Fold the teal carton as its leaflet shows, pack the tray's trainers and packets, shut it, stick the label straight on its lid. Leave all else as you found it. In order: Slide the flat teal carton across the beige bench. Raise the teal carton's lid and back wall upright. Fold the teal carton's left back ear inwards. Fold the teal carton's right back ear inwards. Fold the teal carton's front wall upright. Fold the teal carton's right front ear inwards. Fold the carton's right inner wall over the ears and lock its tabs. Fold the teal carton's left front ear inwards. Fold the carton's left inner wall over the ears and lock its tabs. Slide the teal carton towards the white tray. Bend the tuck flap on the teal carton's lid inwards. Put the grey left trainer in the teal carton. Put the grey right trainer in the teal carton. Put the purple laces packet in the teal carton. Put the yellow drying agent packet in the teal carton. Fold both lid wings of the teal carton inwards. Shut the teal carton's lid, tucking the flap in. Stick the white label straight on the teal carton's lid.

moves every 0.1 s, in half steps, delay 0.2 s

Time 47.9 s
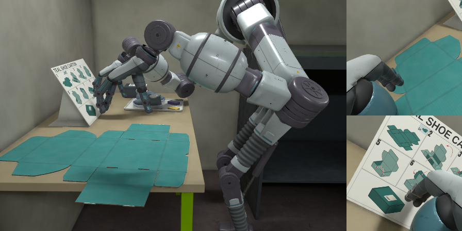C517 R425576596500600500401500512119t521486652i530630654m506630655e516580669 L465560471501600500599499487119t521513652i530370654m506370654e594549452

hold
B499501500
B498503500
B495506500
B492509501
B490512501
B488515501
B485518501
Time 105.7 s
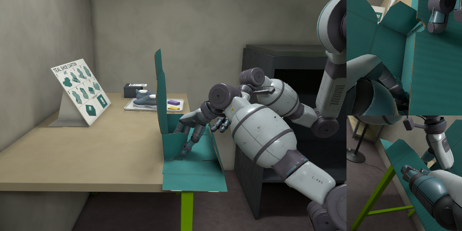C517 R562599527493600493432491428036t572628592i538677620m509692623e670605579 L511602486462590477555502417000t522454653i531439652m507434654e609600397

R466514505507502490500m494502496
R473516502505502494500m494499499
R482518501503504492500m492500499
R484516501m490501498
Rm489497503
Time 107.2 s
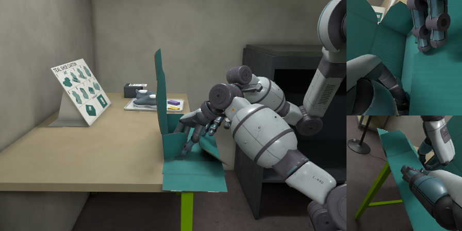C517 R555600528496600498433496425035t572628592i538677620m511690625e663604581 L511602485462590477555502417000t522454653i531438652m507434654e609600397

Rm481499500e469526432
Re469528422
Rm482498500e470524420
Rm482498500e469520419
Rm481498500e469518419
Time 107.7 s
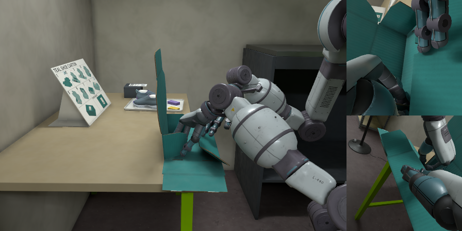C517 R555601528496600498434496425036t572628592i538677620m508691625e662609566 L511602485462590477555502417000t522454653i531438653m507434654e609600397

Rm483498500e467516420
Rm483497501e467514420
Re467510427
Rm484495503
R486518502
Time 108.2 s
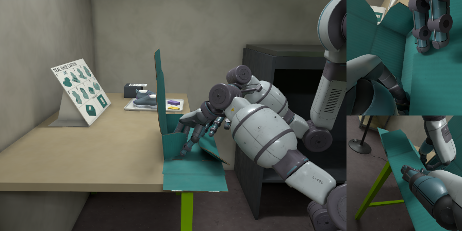C517 R554601528496600498434496425036t572628592i538677620m506691623e659613546 L511602486462590477555503417000t522454653i531438653m507434654e609600397

Rm484495503
hold
Rm485495504
Rm485497503
hold
Rm485495505
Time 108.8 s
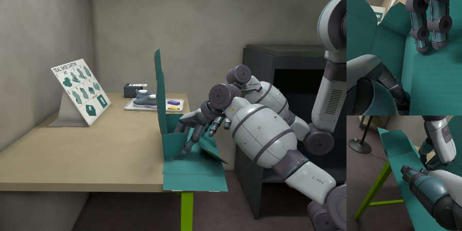C517 R554601528496600498434496425036t572628592i538677620m506691623e659613545 L511602486462590477555503417000t522454653i531438653m507434654e609600397

R487518500m485494506
Rm485493506
Rm485494505
Rm486494505
Rm486494505
Rm486493506
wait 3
Rm487493506
Rm487493507
Rm487492507
hold
Rm487492507
hold
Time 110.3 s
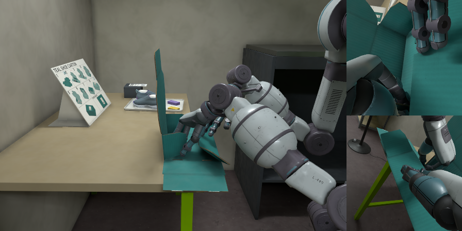C517 R554601528496600498434496425036t572628592i538677620m506690625e659613545 L511602486462590477555503417000t522454653i531438653m507434654e609600397

Rm487492508
hold
R498512503508510486500e489498512
R513498502507510488500m488492508e500496533
R528490503502508491500m489492508e520494553
R540488507498508496500e543492560
R549494512493506502500m496494506e573488565
R559504515488504506500m500494505e601482562
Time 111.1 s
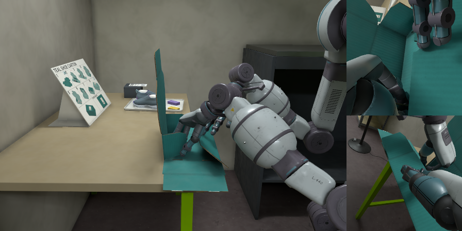C517 R559598528497600498432496426034t572628592i538677620m497686629e664612554 L511602486462590478555503417000t522454653i531438653m507434654e609600397

R563516523487502508500m502495504
R566528529488500509500m504502498
R562534537488500509500m506507494
R557536541487500510500m508509492e616474482
R542532544483496512500m507506494e595476484
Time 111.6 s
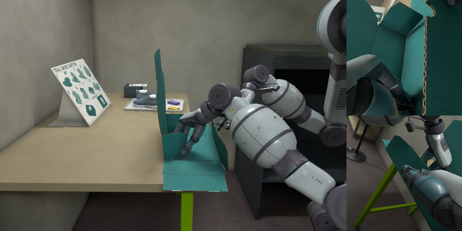C517 R574600533489599489432484429031t572628592i538677620m498682634e694608561 L511602486462590477555502417000t522454653i531438653m507434654e609600397

R525530546479492514500e568480489
R511528551476490519500
R503526552474490521500
R503526552474490521500
R501526551473488520500
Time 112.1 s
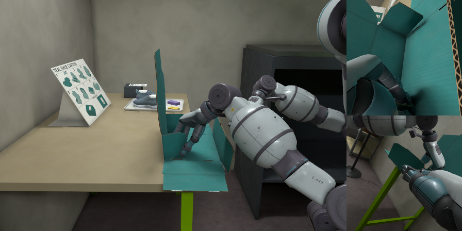C517 R582606544475592470440461430035t572628592i538677620m506689626e711602558 L511602486462590477555502417000t522454653i531438653m507434654e609600397

R501526551473488520500e491504498
R500526553473490520500e481510496
R499520537481492516500e484508498
R497512518
R495504504
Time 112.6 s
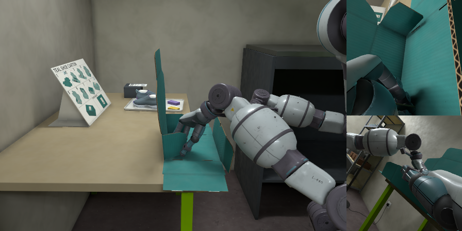C517 R583611555464577448455437437035t572628592i538677620m506689626e710603558 L511602486462590477555502417000t522454653i531438653m507434654e609600397

hold
hold
R497502500498500499500
Rt501500500
Rt515488507i498493508m500497504
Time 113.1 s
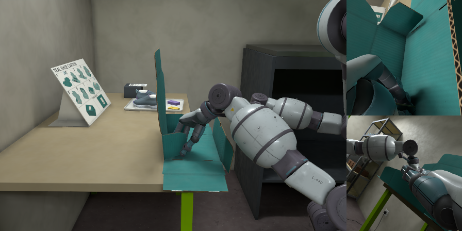C517 R583611557463574444459433438035t572628592i538677620m506689626e709603558 L511602486462590477555502417000t522454653i531438653m507434654e609600397

Rt528457527i496478520m500485513
Rt514421548i494467527m500466523
Rt470395554i495467522m500451522
Rt430402536m500463514
Rt438440514i498484507m500479505
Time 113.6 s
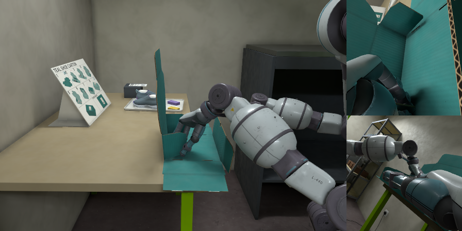C517 R583611557463574444459433439066t597572629i533652643m506664646e709603558 L511602486462590477555502417000t522454653i531438653m507434654e609600397

Rt460467498m500490501
hold
R492504501500502500500t492498499i500498501m499495500
R475504504500506500500t497506500i500495500m499494500
R455502506500508500500t498508501i500496500m500494500e486500522
